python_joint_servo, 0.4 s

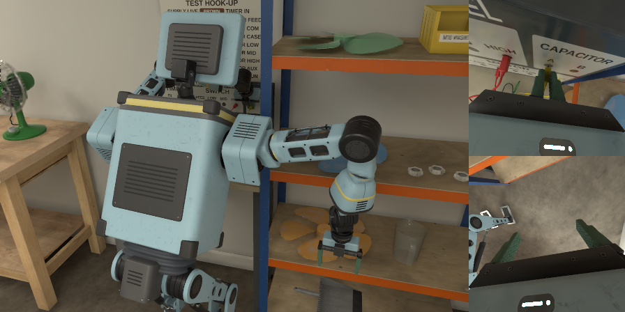R joints 50 116 -97 125 -126 19 -146, 103 -545 713, 0 -1 -100, 0 -100 1, 110. L joints 148 -1 -110 77 82 -72 86, 627 -49 1066, 66 6 -75, 9 -100 0, 11. Torso joints 379. Base. Camera -915 -597 1611, 83 34 -44, 37 -93 -3
right.servo_j([0.867, 2.018, -1.684, 2.184, -2.194, 0.324, -2.552])
right.gripper.move(0.110)
left.servo_j([2.591, -0.026, -1.919, 1.345, 1.431, -1.257, 1.503])
left.gripper.move(0.011)
torso.move(0.379)
base.move(0.000, 0.000, 0.000)

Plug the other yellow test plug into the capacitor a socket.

right.servo_j([0.864, 2.017, -1.679, 2.183, -2.189, 0.326, -2.554])
left.servo_j([2.576, -0.031, -1.922, 1.305, 1.423, -1.245, 1.474])
left.gripper.move(0.000)
